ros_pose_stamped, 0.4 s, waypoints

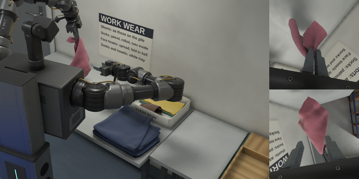R 525 -52 987, 41 89 -21, -91 42 0, 51. L 592 127 1104, 33 0 -94, 93 18 32, 4. Base. Camera -896 -768 1847, 80 28 -54, 36 -93 5
right_pose: {position: {x: 0.5250, y: -0.0521, z: 0.9874}, orientation: {x: -0.419, y: 0.655, z: 0.339, w: 0.530}}
right_gripper: {position: 0.0507}
left_pose: {position: {x: 0.5919, y: 0.1267, z: 1.1044}, orientation: {x: 0.633, y: 0.756, z: 0.105, w: 0.129}}
left_gripper: {position: 0.0042}
base: {forward: 0.0000, left: 0.0000, turn_left: 0.000}

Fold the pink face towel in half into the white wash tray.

left_pose: {position: {x: 0.5928, y: 0.1212, z: 1.1039}, orientation: {x: 0.809, y: 0.568, z: 0.110, w: 0.107}}
left_gripper: {position: 0.0002}
